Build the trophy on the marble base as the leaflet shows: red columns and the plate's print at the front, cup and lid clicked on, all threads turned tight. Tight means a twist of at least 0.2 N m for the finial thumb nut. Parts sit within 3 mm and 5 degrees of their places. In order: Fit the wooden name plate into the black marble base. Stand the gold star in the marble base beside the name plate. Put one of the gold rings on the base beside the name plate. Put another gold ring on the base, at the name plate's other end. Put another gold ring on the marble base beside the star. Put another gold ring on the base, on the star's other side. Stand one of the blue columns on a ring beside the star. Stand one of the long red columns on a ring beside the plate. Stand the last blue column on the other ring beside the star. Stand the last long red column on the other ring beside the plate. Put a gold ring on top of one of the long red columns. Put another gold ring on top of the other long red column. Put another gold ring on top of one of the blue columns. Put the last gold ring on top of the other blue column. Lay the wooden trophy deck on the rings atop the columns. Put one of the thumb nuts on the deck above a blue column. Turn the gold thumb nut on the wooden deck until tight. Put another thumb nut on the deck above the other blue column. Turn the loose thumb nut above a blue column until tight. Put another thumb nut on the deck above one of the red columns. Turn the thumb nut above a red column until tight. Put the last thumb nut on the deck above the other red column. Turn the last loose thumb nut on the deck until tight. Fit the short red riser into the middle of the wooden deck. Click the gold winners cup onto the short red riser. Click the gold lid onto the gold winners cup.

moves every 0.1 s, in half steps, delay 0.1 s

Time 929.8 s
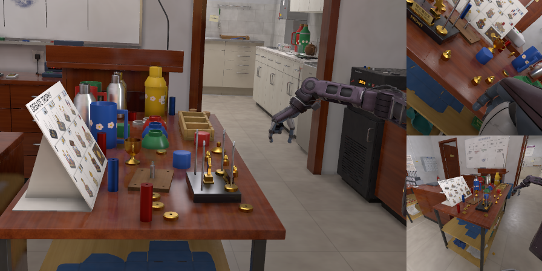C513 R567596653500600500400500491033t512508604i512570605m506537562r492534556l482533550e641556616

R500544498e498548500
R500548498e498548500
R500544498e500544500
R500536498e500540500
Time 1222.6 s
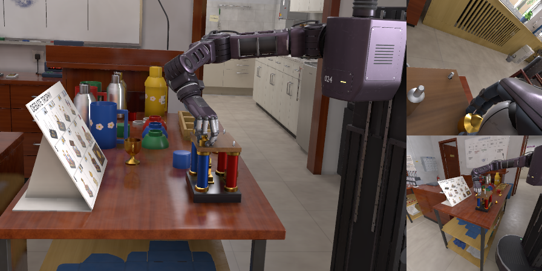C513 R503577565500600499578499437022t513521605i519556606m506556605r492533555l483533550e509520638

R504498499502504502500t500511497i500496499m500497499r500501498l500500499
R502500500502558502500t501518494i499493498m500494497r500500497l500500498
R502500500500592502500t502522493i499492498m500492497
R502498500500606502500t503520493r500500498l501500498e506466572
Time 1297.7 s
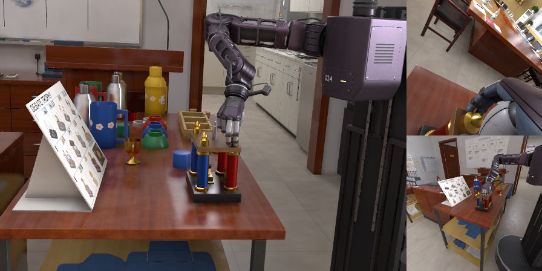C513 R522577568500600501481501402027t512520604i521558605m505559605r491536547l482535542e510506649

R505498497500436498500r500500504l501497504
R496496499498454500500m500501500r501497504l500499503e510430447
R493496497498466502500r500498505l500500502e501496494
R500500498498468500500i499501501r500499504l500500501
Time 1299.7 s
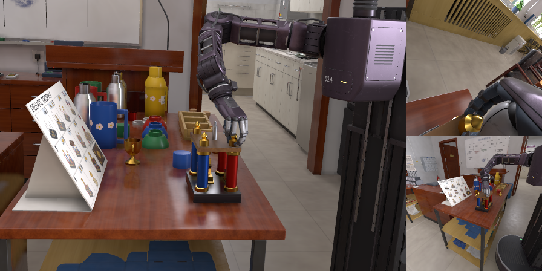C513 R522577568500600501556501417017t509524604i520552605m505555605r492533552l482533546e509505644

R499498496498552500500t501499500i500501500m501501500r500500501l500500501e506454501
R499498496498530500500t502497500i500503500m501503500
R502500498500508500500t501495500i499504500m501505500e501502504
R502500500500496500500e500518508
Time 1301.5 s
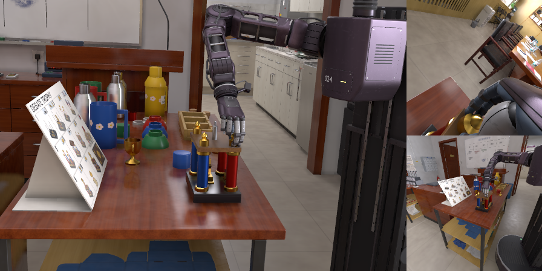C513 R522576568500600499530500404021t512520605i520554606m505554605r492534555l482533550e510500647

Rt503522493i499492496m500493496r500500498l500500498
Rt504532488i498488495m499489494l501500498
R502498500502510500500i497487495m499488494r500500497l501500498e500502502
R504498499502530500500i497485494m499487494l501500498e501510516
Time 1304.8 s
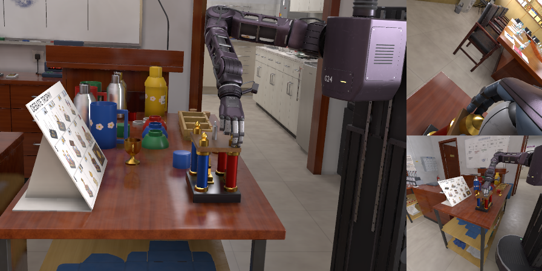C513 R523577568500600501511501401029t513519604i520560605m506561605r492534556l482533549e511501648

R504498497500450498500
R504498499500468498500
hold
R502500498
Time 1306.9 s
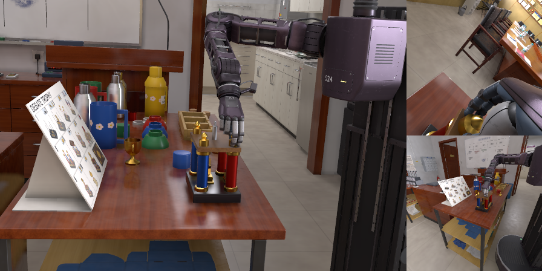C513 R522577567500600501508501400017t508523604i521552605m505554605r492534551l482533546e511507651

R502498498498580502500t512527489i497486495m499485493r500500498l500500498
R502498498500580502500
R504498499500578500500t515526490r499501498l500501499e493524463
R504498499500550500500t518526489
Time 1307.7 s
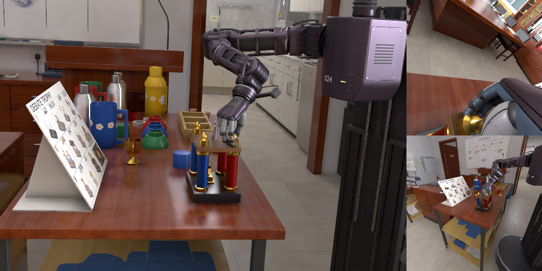C513 R522577567500600499436500423013t503525603i521550605m504551604r491535547l482535543e510518647

Rt511514496i498493497m501494497
Rt499500500i500499500m501501500r500499500
Rt499498500i500501500m500503500
Rt500496500i500503500m500505500
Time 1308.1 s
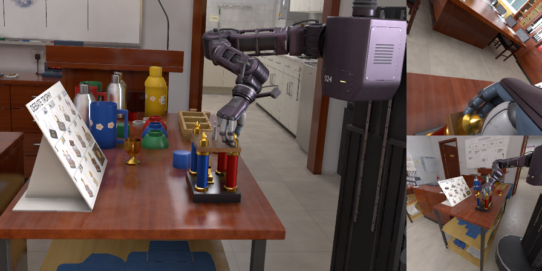C513 R521577567500600500436500423014t503525603i521552605m504551604r492535547l482535543e510518647

Rt504494501i500507500m500508501r500500501l500500501
Rt508494501i499507500m501508501r500499503l501498502
Rt510496501m501504500r500499506l500499504
Rt506499501m501501500l500499503
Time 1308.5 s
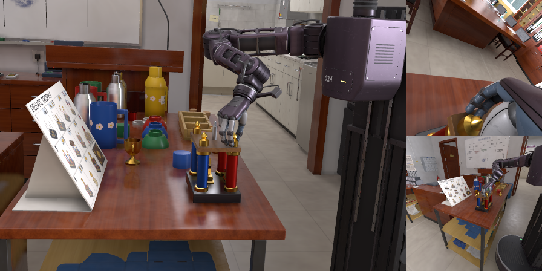C513 R522576567500600500436500423028t506518604i521558605m504559605r492534548l482534544e510518646

R502500500500486500500t502501500
R502500500500462500500t500502500r500500502l500500501
R502500500500444500500t500501500l500500501e504472532
R502498500500438500500r500500502l500500501
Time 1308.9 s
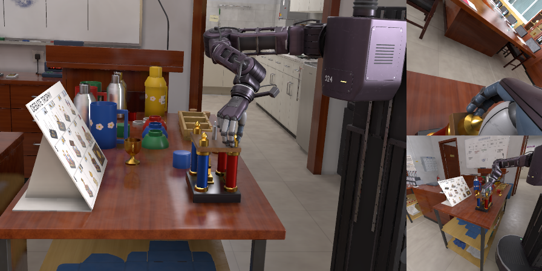C513 R522577567500600500450500413030t512518604i520560605m505560605r492533554l482533547e510517649

R502498500500438500500l500500501
R502498500500438500500l500500501
R502500500500436500500l500500501
R502500500500436500500l501500501
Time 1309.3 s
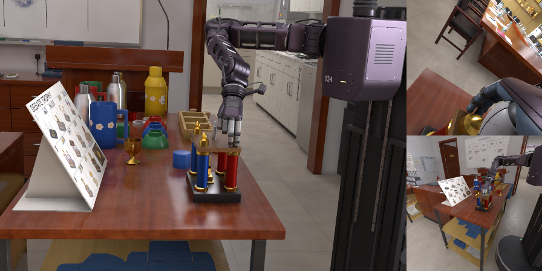C513 R522577568500600500494500400029t512518604i520560605m505560605r492533555l482533549e511510652

R502498498500452500500e498460478
R501496496498476500500
Rl500500501
R502500502
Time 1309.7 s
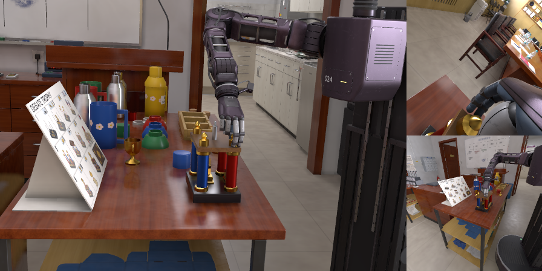C513 R522576567500600499522499402029t512518604i520560605m505560605r492533555l482533549e510502648

Rt501504500i500496500m500495500
hold
Rt500504500i500495500m500495500
Rt500499500i500495500m500495500
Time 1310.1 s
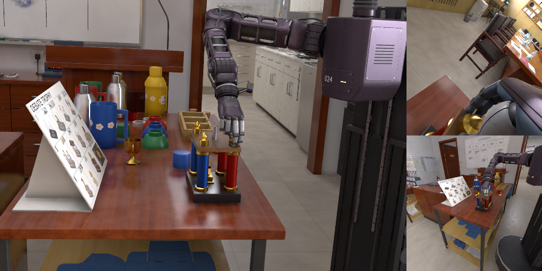C513 R522576567500600499522499402023t513521604i520557605m505556605r492533555l482533550e511502649

Ri500495500m500495500
Ri500495500m500500499
Rt501506499i499498499m500497498
R502500500t502518495i498493497m500492496r500501498l500500498
Rt502522493i498491496m500490496r500500497
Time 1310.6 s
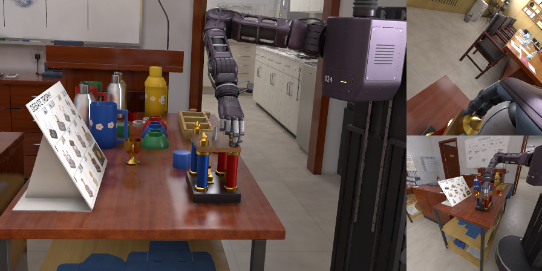C513 R522576567500600499522499402021t512519604i520552606m505554605r492533555l482533550e511502649

Rt502520494m499490496l501500498
R502498500502514500500r500500498l501500498e501504504
R502500500502538500500t501519494i499491497m499490496r500500498e502522518
R502500500500556502500t502519494r500500498l500500498
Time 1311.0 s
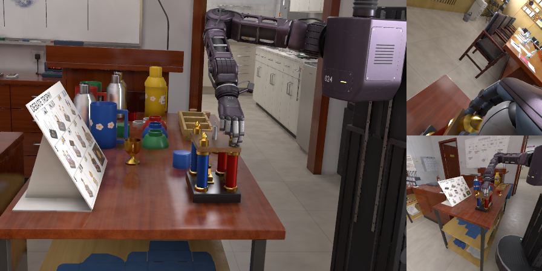C513 R522576567500600500519500402018t512523604i520552605m505553605r492533553l482533548e511503649

R502498498500562502500t504520493i498491497m500488495r500500498l500500498
R500498498498564500500t506521493i498490497r500500498
R500498498498566500500t508524492i497489496m500486494r500500498l500501498
R500498498498564500500t510526490i497486495m500486494r500501498
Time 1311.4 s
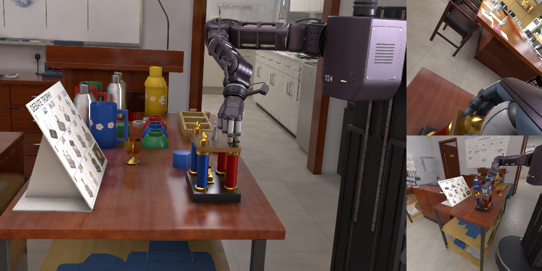C513 R523577567500600501482501402016t507524603i521551605m504554605r492533550l482533545e511512652

R504498497500562500500t511526490e493518467
R504498497500550500500t513526490l500501499
R504498497500526500500t515526490m499486493r500501499
R504498499t518526489i497489495
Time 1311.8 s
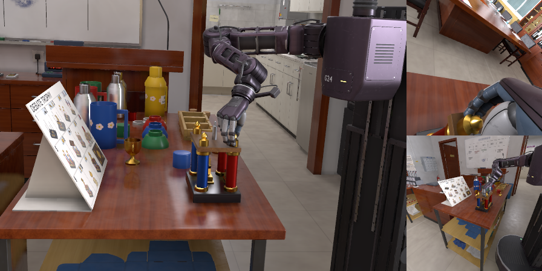C513 R522577567500600499439499421014t503525603i520550605m506552605r492534548l482534544e510517647

hold
Rt519526489r499501499
Rt515520493i498490496m499489495
Rt505507499i499496499m500496499r501500500
Rt499499500i500501500m500501500r501499501
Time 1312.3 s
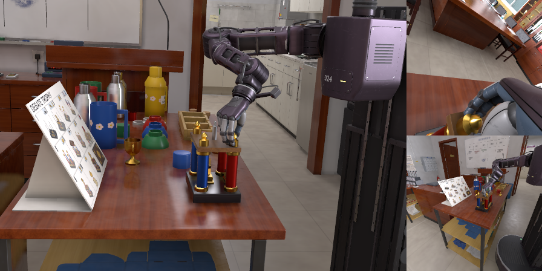C513 R522577567500600499436499423014t504525603i521551605m505552605r491535547l482535543e510517647

Rt500497500i499503500m500504500
Rt501495500i500505500m500505500
Rt506490501i500512500m500511500r499500503l500498502
Rt510490501i500510500m500509500r499499503l501498503
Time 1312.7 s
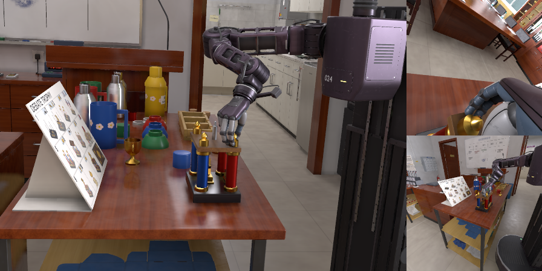C513 R522576567500600499436499423024t503520603i521556605m505557605r492534548l482535543e510517646

Rt508495501m500505500r499501504l500499505
Rr500500504
Rt501501500r500500504l500500503
hold
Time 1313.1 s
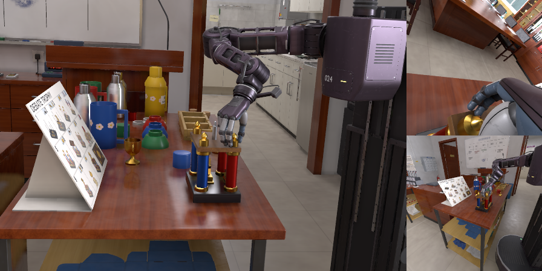C513 R522576567500600499436500423038t512513604i521564605m505564605r491535553l482533548e510517646

hold
R502454500l500500501
R496412503502502502500
R481402516505504503500e505422524
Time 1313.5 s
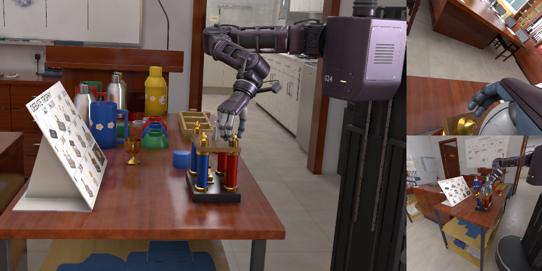C513 R522573567500600499436500423038t512514604i521564605m505564605r492534555l482533550e510515647

R461418530507504507500
R440440545508506509500
R423464556511510512500
R418476561513510512500
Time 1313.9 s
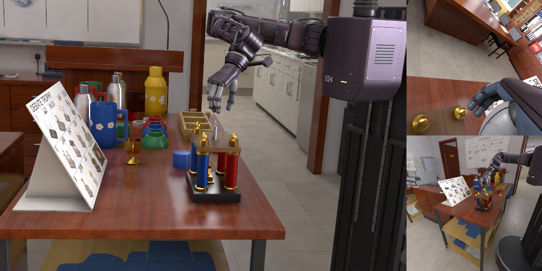C513 R511555575495600504433500426038t512514604i521564605m505564605r492534555l482533550e512502654

R418478561513510512500
R423476564513510514500
R428478567513510514500e523492546
R431478573513510512500e525492544
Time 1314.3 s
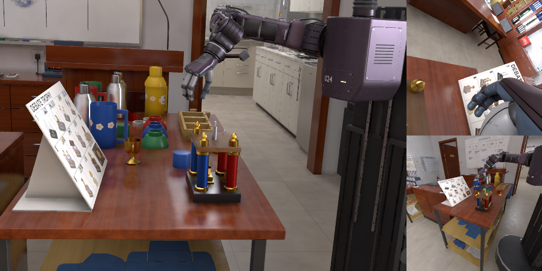C513 R494550589487598514427500431038t512514604i521564605m505564605r492534555l482533550e516501665

R434476578515510511500e528492547
R441478585515510511500
R450478587515510511500
R455478593515510511500
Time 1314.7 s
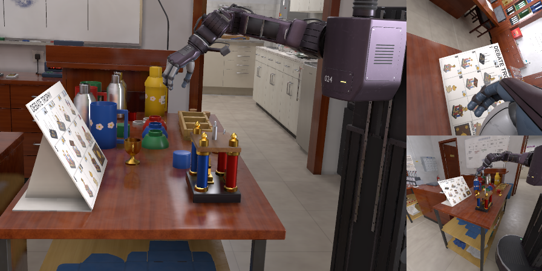C513 R480546606480595524423500436038t512514604i521564605m505564605r492534555l482533550e522499675

R461478593513510512500
R469478598514510509500
R475480599514510509500
R479480600514510509500
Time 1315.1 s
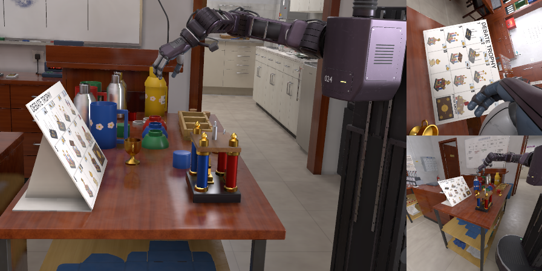C513 R471541627476591534419500442038t512514604i521564605m505564605r492534555l482533550e529502685

R485480601514510509500
R494478601514508509500
R500478602514508509500
R508480602514510507500
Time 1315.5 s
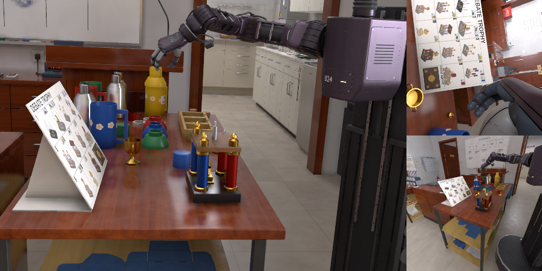C513 R468537650472585545415500447038t512514604i521564605m505564605r492534555l482533550e539506694

R514482601514510507500
R518480600516510507500
R524480599516510507500e556532526
R530480598514510507500e560536525
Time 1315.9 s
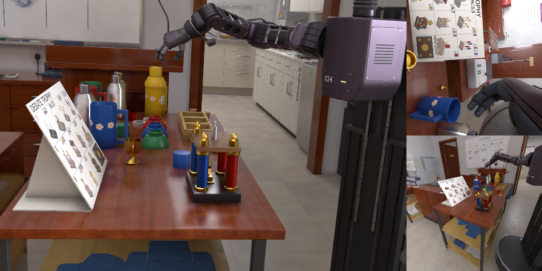C513 R470533669471579553412500453038t512514604i521564605m505564605r492534555l482533550e550511702

R534482597513508506500e559532521
R536482597515508505500e563516520
R536484597515510505500e567502519
R536482597514510507500e566498515
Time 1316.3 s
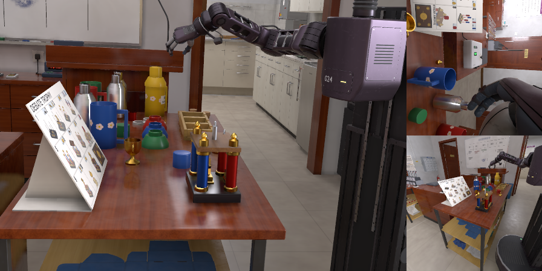C513 R477529694471571564409500459038t512514604i521564605m505564605r492534555l482533550e563517707

R532482591513508506500
R522488557509506502500
R505496517504502501500
R498498498
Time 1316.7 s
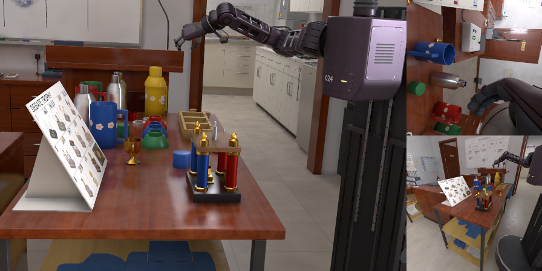C513 R483526710472566570407500463038t512514604i521564605m505564605r492534555l482533550e574517709

hold
hold
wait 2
R499500494
hold
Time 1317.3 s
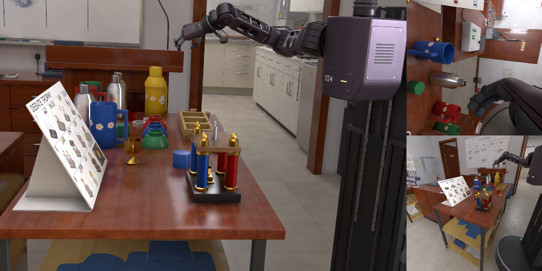C513 R482526710472565570407500463038t512514604i521564605m505564605r492534555l482533550e575517709

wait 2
Rt500500501i499501501
Rt501495502i498507502m499492497
Rt501486501i496516501m499479483
Rt500480499i495520499m500474466
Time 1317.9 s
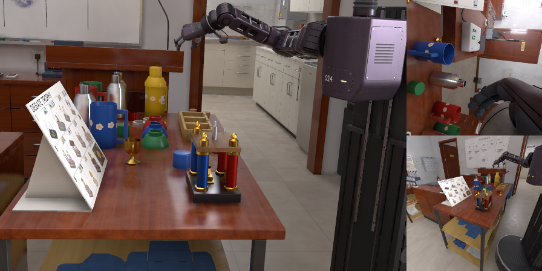C513 R482526709472565570407500463041t512511605i519570606m505559603r492534555l482533550e574517709

Rt500482498i494516497m500484468
Rm501495478
Rt500495499
Rm500499495
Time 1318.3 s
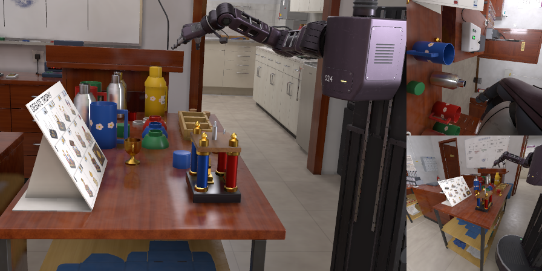C513 R482526709472565570407500463059t512491604i513587605m505537566r492534555l482533550e574517709

hold
B499498503
B495493511
B490486522
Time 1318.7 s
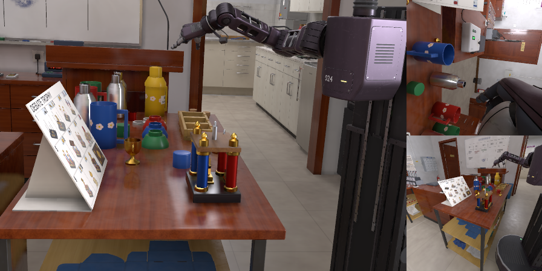C513 R481526709471565570407500463059t512490603i513587605m505536563r492534555l482533550e574517709

B486479533
B482473544
B478467553
B475462561
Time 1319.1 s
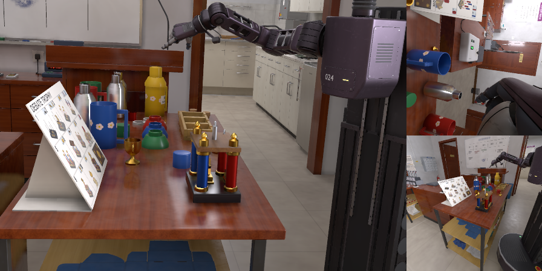C513 R472526705464565566412500452059t512490603i513587605m505536563r492534555l482533550e565517715

B472457568
R500500498 B471454572
B470451576
B469451577
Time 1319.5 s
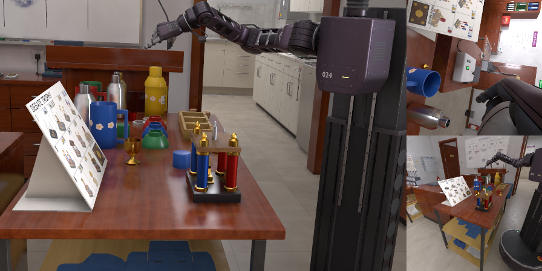C513 R456526694450565557424500435059t512490603i513587605m505536563r492534555l482533550e546517723

B470452575
R501498496 B472454572
B473457568
B474461563
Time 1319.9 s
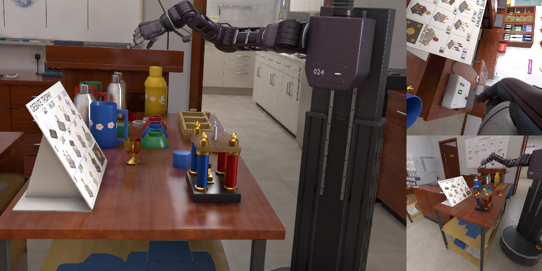C513 R442526682440565546439500421059t512490603i513587605m505536563r492534555l482533550e522517728

B478466554
B482472544
B485478535
B490486524
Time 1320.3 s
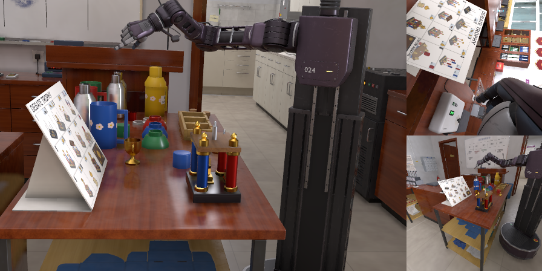C513 R433526667433565534454500411059t512490603i513587605m505536563r492534555l482533550e503517728

B495493511
hold
hold
hold
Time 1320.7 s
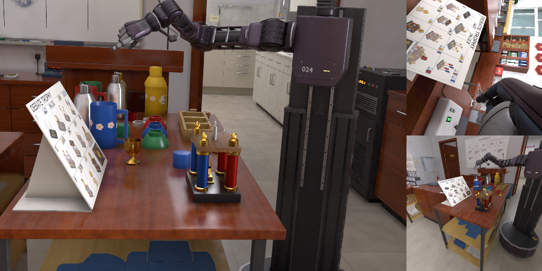C513 R432526664431565532457500410059t512490603i513587605m505536563r492534555l482533550e499517728

hold
hold
hold
hold
hold
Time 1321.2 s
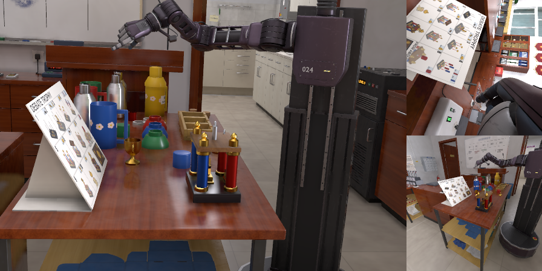C513 R431526665431565532457500410059t512490603i513587605m505536563r492534555l482533550e499517728

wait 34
R502502498
R502508498e500510500
R502518500e500520500
R502528500e500530500
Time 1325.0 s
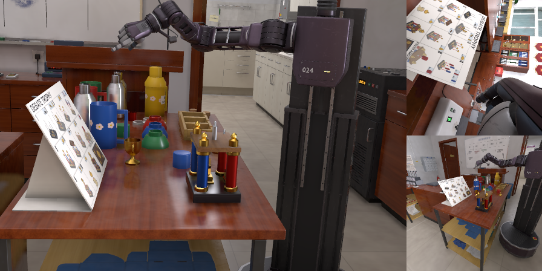C513 R431527665431565532457500410059t512490603i513587605m505536563r492534555l482533550e499518728

R502536498e500538500
R502544498e500542500
R502552498e503546504
R502550498e503544504
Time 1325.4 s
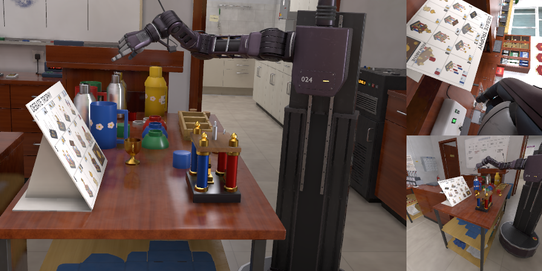C513 R431536665431565532457500410059t512490603i513587605m505536563r492534555l482533550e499525728

R502544498e500540500
R502544498e500542500
R502544498e500546500
R502540498e500546500
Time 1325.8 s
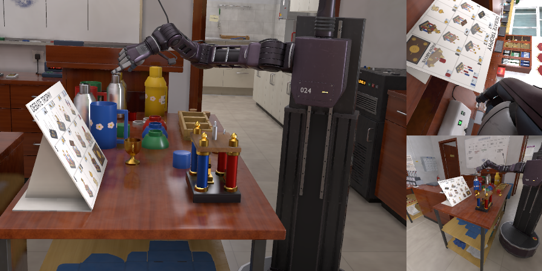C513 R431546664431565532457500410059t512490603i513587605m505536563r492534555l482533550e499534728

R502540500e500542500
R502542500e500542500
R502544498e500544500
R502542498e500544500
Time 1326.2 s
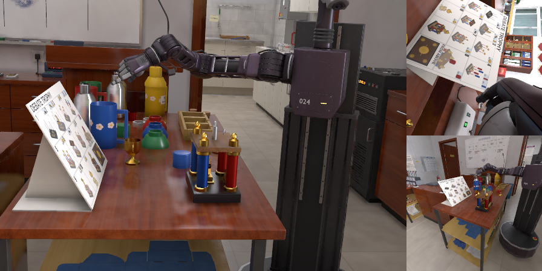C513 R431555665431565532457500410059t512490603i513587605m505536563r492534555l482533550e499544728

R502542498e500544500
R502540500e500544500
R502540500e500544500
R502540498e500542500
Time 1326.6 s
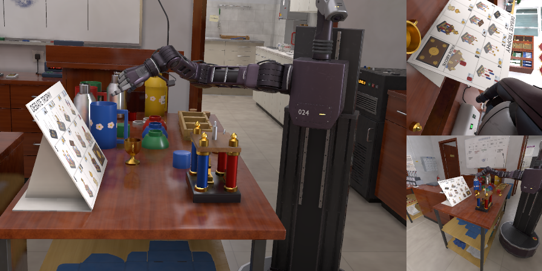C513 R431564665431565532457500410059t512490603i513587605m505536563r492534555l482533550e499553728

R502540498e500540500
R502540498e500540500
R502542500e500542500
R502542498e500544500
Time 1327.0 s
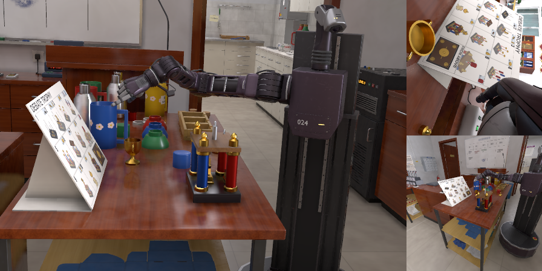C513 R431572665431565532457500410059t512490603i513587605m505536563r492534555l482533550e499562728

R502540498e500542500
R502536498e500540500
R502536500e500538500
R502534500e500540500
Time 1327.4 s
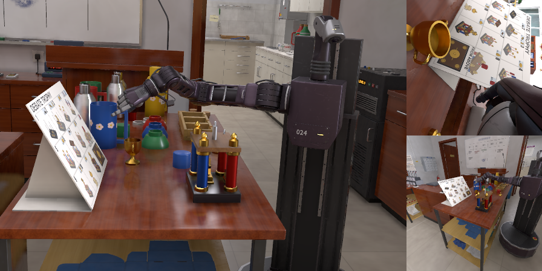C513 R431582665431565532457500410059t512490603i513587605m505536563r492534555l482533550e499571728

R502526498e497538496
R502514498e497522496
hold
hold
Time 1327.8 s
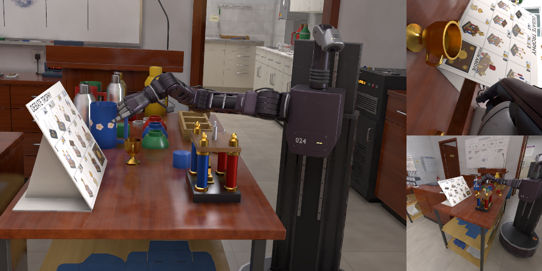C513 R431586665431565532457500410059t512490603i513587605m505536563r492534555l482533550e499578727

hold
hold
hold
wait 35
R487504498500510500500t500503501i500499500
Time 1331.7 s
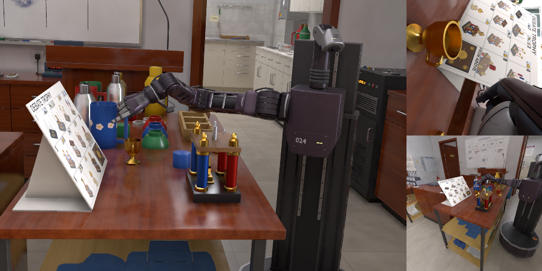C513 R431586665431565532457500410059t512490603i513587605m505536563r492534555l482533550e499578728

R471510500500520500500t500506501i500496501
R463514499500524500500t500512503i500493502m500500499
R463512499500524500500t500506501i500499500m501500500
R465510499500524500500t500503500i500500499
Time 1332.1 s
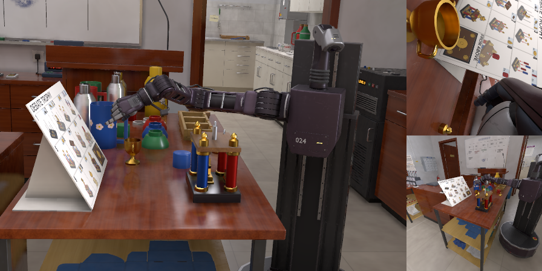C513 R426588665436566540447500415050t513496605i513580606m505536562r492534555l482533550e496576724

R465510499500524500500t500500499i500501499
R463512499500524500500t500501499i500502498
R463512499500524500500t500502499i500498498m499500500
R461512500500522500500t500504500i500495499
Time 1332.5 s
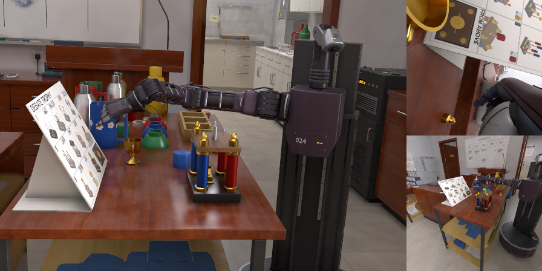C513 R418591665445566551431500427045t513500605i513578607m506536562r492534555l482533550e492574717

R459512500500520500500t500505500i500492499
R453516501500518500500t500505500i500496500
R449518500500514500500t500504500i500496500
R445520501t500504500i500496500
